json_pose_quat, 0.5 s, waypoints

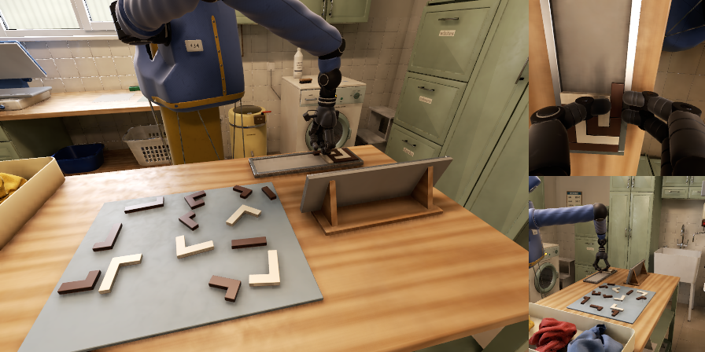R 649 200 28, 1 0 -100, -91 41 -1, 15, tips 0 -20 159, 15 18 160, -15 18 160. Camera 1202 -486 430, -69 51 -52, 60 80 -1
{"arm": {"position": [0.649, 0.200, 0.028], "rotation": [0.002, -0.541, 0.841, -0.002], "gripper": 0.015, "thumb": [0.000, -0.020, 0.159], "index": [0.015, 0.018, 0.160], "middle": [-0.015, 0.018, 0.160]}}

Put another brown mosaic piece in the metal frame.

{"arm": {"position": [0.649, 0.194, 0.037], "rotation": [0.002, -0.539, 0.842, -0.002], "gripper": 0.020, "thumb": [0.000, -0.023, 0.159], "index": [0.015, 0.020, 0.160], "middle": [-0.015, 0.020, 0.160]}}
